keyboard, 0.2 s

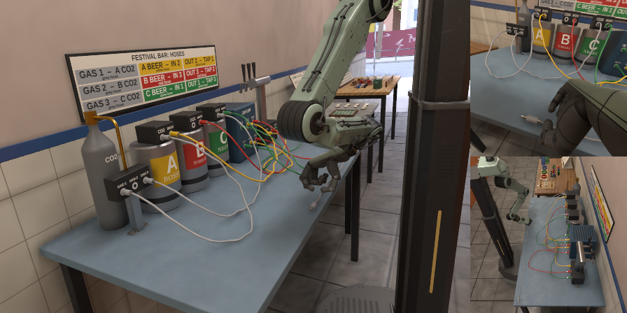R 229 470 987, -25 90 -36, -84 -2 55, 8, tips 22 37 129, 23 76 131, 8 52 89, -14 49 80. Base. Camera 1309, -3 31 95, 100 9 0

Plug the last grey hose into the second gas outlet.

-
